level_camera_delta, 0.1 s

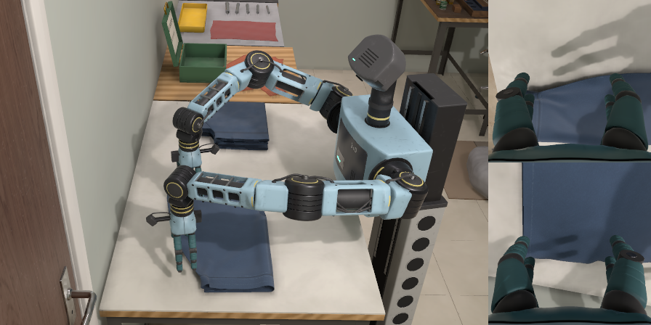R -132 1038 1401, 0 100 0, 30 0 -95, 112, tips 18 -66 131, 19 66 131, -19 66 131, -19 -66 131. L -128 1053 1126, 0 100 0, -21 0 98, 112, tips 19 66 132, 19 -66 131, -19 -66 132, -19 66 131. Base. Camera 1914, 2 56 83, 100 -3 0

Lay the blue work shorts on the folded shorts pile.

R520500493500500500496t500503500i500497500m500497500r500503500 L501499514500501500496t500497500i500503500m500503500r500497500 B500500500
